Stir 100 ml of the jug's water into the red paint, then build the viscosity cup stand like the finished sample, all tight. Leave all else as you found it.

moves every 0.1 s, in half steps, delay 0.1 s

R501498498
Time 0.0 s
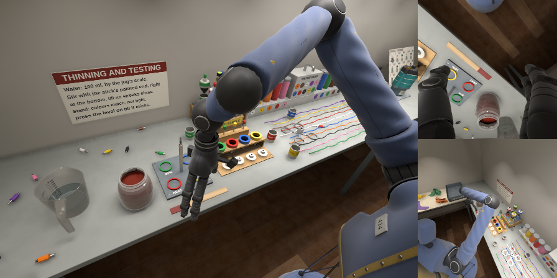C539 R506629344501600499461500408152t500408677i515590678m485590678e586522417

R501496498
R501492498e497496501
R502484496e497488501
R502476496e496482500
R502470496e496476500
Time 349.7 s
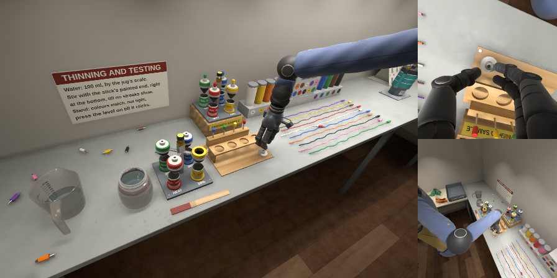C539 R580654432500600500427500432025t500475677i515523678m485523678e660519377

R500508496
R499522497
R499536497
R497542496
R498532495
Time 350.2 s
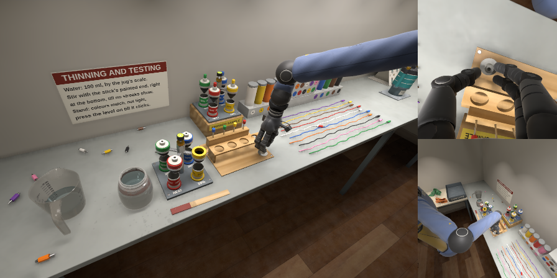C539 R580661431500600500427500432025t500475677i515523678m485523678e657521379

R500516496
R502506496
R502504496
hold
Ri500501500
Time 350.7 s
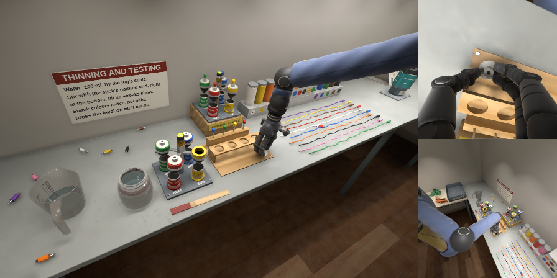C539 R580664431500600500427500432025t500475677i515522678m485523678e656521379

hold
hold
Rt500506500i500496500m500495500
hold
Rt500506500i500496500m500495500
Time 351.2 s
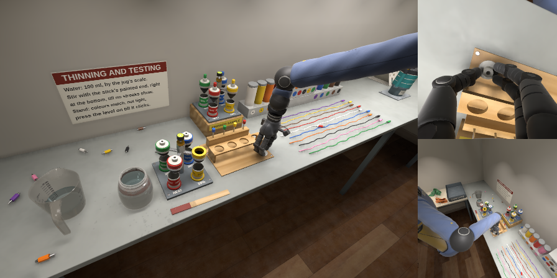C539 R580664431500600500427500432018t500479677i515520678m485519678e656521379

Ri500496500m500495500
Rt500500499i500496500
Rt500500499i500496500m500501500
Rt500502499i500501500m500501500
Rt500506499i500499500m500499500
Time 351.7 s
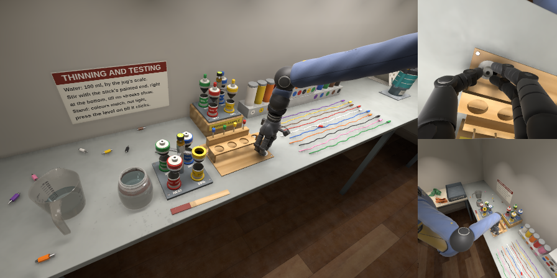C539 R580664431500600500427500432014t500480677i515516678m485516677e656521379

Rt500509498i500497499m500496499
Rt500509497i500496499m500495499
R497486494
R493464492t500508497i500495499m500495499
R473440483
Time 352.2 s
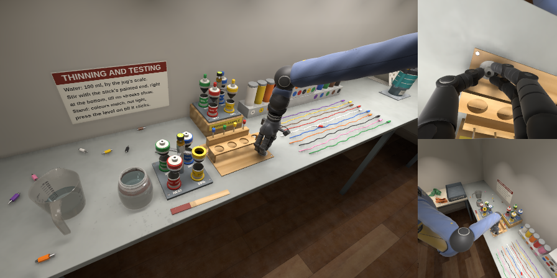C539 R579662431500600500427500432010t500483677i515516677m485515678e657521379

R440422468
R413418455e467476519
R400428449e454474525
R398438445e444478529
R396446444e434482530
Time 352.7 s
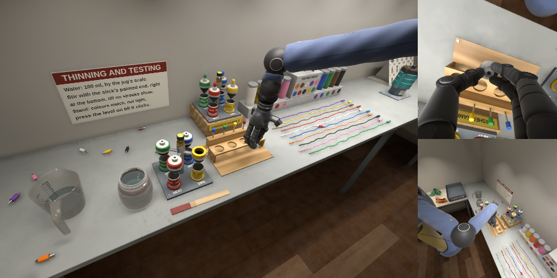C539 R558643420500600501427501432010t500483677i515515678m485515678e650515383

R394448443e431478531
R394448443e425480530
R394446443e426478528
R396446444e418480526
R396444444e417474523
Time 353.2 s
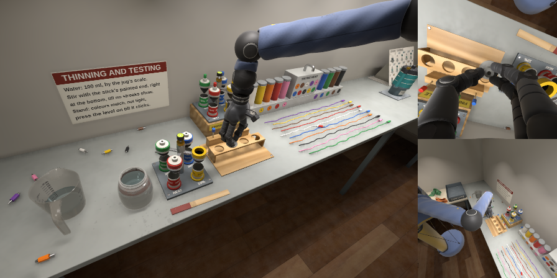C539 R530630406500600500427501432010t500483677i515515678m485515678e630509390

R393448445e413474521
R396458444e408468519
R399470443e401460515
R421488457e422474510
R459510475e460500506
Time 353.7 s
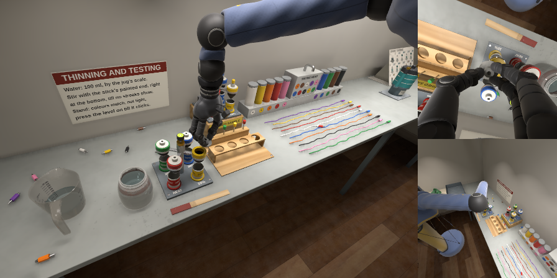C539 R504621393501600500427501432010t500483677i515515678m485515678e605500395

R489518492e489512503
R499514497e499508502
hold
R500500496
hold
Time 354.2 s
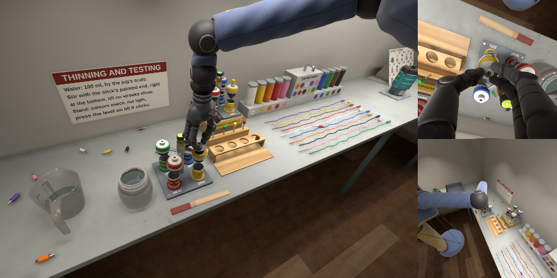C539 R502625392501600500427500432010t500483677i515515678m485515678e602501395

hold
R499496497
R499498497495500497500
R500498496486500488500e462496502
R499502497482500483500e438480501
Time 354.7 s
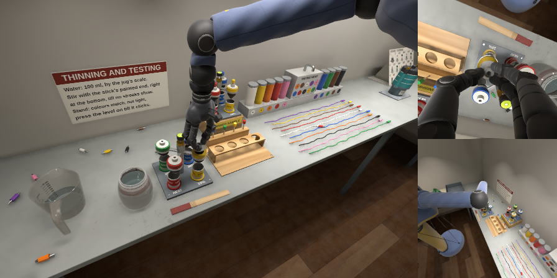C539 R503625392504600495427500431010t500483677i515515678m485515678e599500395

R496508500485500485500
R496512500491500491500e459494501
R501510498
R501506498
R502506496
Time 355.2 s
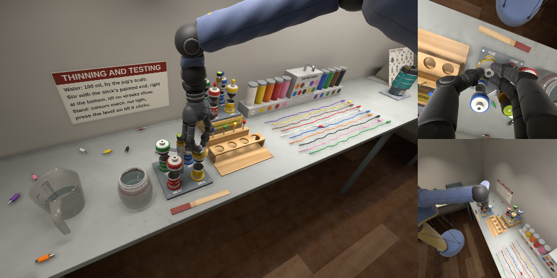C539 R502628392511599487427500432010t500483677i515515678m485515678e591498395

R498504499
R494502503
R495502502504500502500
R499502497511500508500
R507502492517500514500
